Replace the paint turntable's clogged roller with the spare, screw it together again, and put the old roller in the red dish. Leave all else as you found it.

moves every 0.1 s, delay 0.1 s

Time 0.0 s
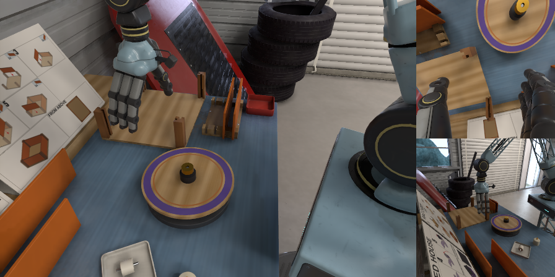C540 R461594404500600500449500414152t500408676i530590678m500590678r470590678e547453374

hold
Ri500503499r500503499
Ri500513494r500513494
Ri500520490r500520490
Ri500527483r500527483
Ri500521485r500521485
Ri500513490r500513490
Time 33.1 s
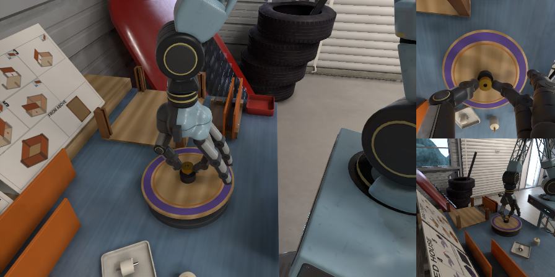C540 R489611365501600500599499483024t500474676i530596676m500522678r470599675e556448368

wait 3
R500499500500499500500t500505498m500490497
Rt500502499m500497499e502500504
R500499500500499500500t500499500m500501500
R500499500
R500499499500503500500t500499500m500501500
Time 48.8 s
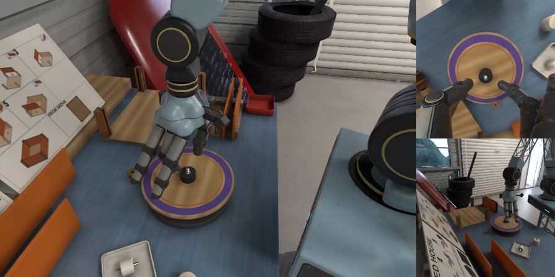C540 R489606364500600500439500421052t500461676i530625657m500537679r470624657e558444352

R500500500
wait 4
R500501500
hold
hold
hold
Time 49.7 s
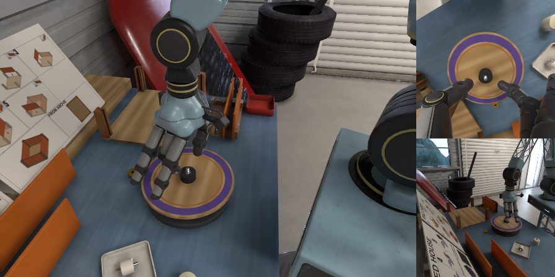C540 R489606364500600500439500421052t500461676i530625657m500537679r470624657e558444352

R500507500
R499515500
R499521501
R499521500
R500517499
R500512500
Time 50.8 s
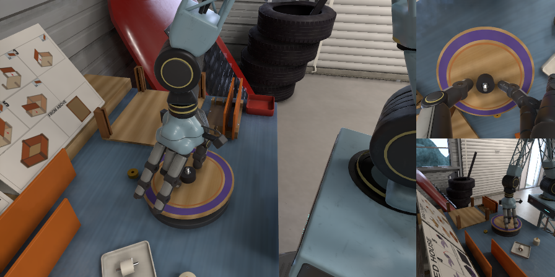C540 R489618365500600500439500421052t500461676i530625657m500537679r470624657e547448358

hold
Rt500504500m500496500
Rt500505500m500494500
Rt500505500
Rt500505500m500494500
Rt500505500m500494500
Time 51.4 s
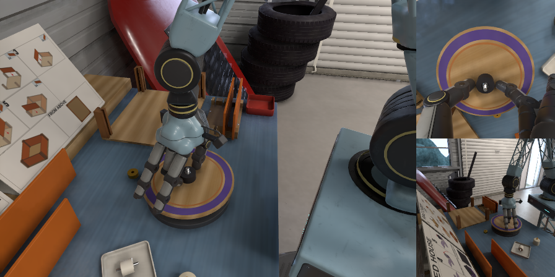C540 R489618365500600500439500421042t500466676i530625657m500531679r470624657e547448358

Rt500505500m500494500
Rt500501500m500498499
Rt500507498i500497503m500488496r500499501
Rt500514495i500493506m500477491r500495504
Rt500520493i500493506m500470488r500491507
Ri500492506r500492506
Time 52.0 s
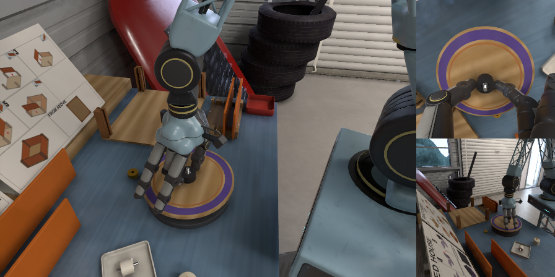C540 R489618365500600500439500421035t500469676i530622659m500527678r470622659e547448358

Ri500492506m500471489r500492506
R500499500i500492506r500492505
R500492500i500492505r500492505
R500483500i500492505r500492505
R500477500i500492505r500492505
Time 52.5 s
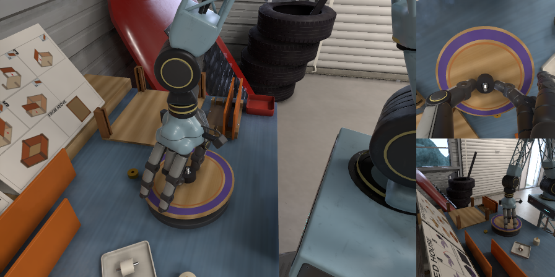C540 R489617365500600500439500421034t500470675i530610669m500527678r470609669e548448358

R500474500i500492505r500492505
R499473502r500492504
R498471505
R493471518
R487472532r500497501
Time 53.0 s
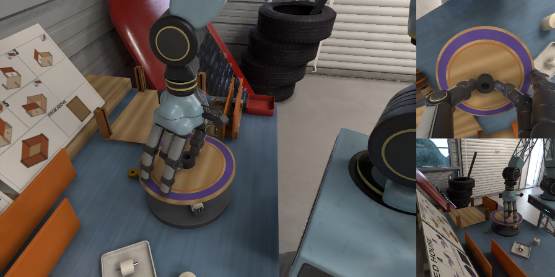C540 R489604365500600500439500421034t500470675i530600675m500527678r470597675e559443352

R483477544
R481484549
R480491552
R479494553
R479497552
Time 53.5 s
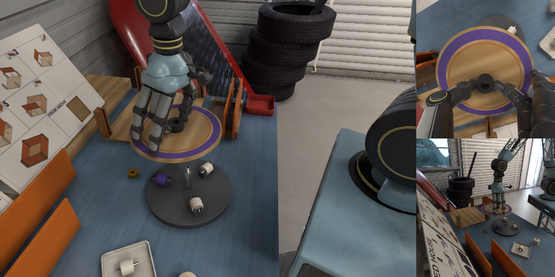C540 R480593387500600499439500421034t500470675i530599675m500527678r470594676e559445357

R479498552
R479499552
R480499553
R480500552
R479501551
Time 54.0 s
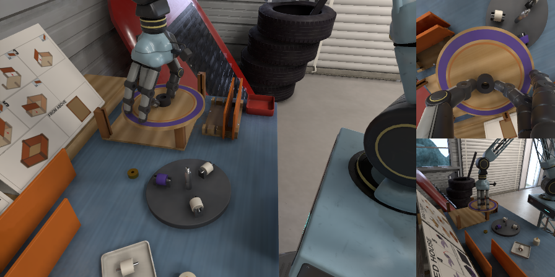C540 R469593414501600499439500421034t500470675i530599675m500527678r470594676e550451373

R480509550
R482519547
R485533538
R488543528
R492549518
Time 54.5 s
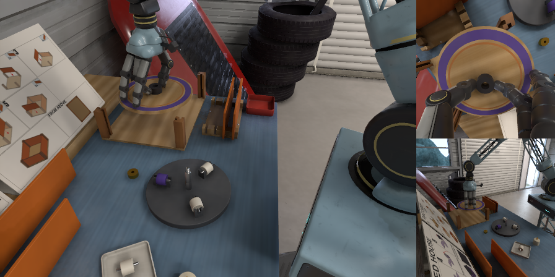C540 R460600438501600499439500421034t500470675i530599675m500527678r470594676e539463389

R496550511
R499543504
R500532500
R500519498
R500510499
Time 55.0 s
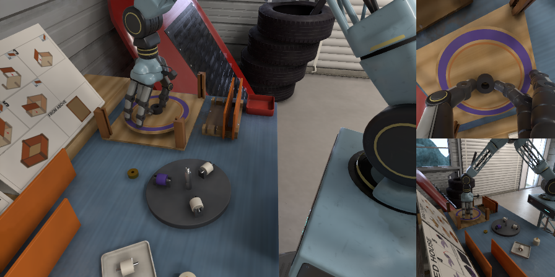C540 R458623444501600500439500421034t500470675i530599675m500527678r470594676e530475400

R500505499
R500503499
hold
R500500500
hold
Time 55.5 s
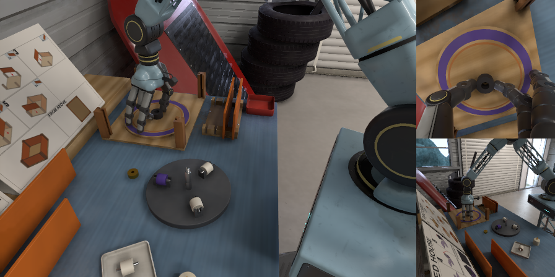C540 R458627444500600500439500421034t500470675i530599675m500527678r470594676e528476401

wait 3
R500500500
R500501500
R500501500
R500501500
R500501500
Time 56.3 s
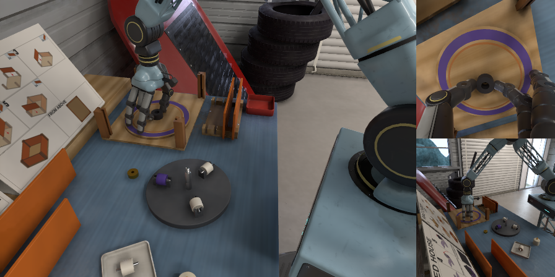C540 R458627444500600500439500421034t500470675i530599675m500527678r470594676e528477401

R500499500
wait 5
Rt500513496m500481494
Rt500503499m500495499
Rt500499500m500501500
hold
R500500500500499500500t500499500
Rm500500499
Rt500497500m500503500
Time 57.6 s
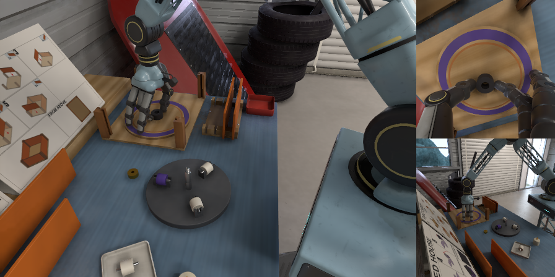C540 R457627444500600500440500420038t500468676i530599675m500529678r470594676e528477401

R501498499t500494500i500510494m500506500r500513494
R501490499i500518489r500520489
R500480499500503500500t500498500i500518487r500522486
R500470498500514500500i500512491m500501500r500515490
R501463494500527500500i500509492r500511491
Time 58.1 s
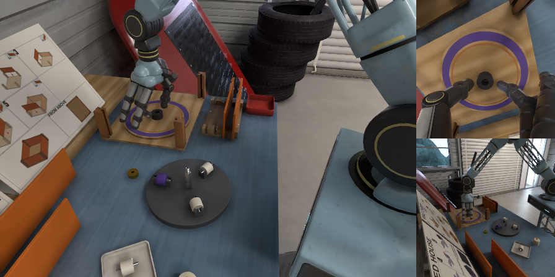C540 R458622443500600500437500423049t500463676i530616664m500535678r470615665e530475400

R503460483500537500500i500506495
R506461473500542500500i500504496r500504496
R507468464499544500500
R508476460499543499500i500502499
R508484458499541499500
